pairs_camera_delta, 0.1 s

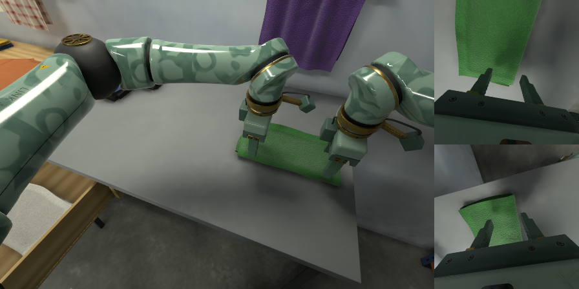R 256 37 470, 6 59 80, -37 76 -53, 60. L 98 -8 515, 4 59 81, -36 76 -54, 60. Base. Head 22 46. Camera 1244, 0 -69 -72

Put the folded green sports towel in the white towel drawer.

R: position x=+4 y=+12 z=+18 rotation rx=+0.1 ry=+0.0 rz=+0.0 | L: position x=+4 y=+12 z=+17 rotation rx=+0.1 ry=+0.1 rz=+0.0 | base forward=+0 left=+0 turn_left=+0.0
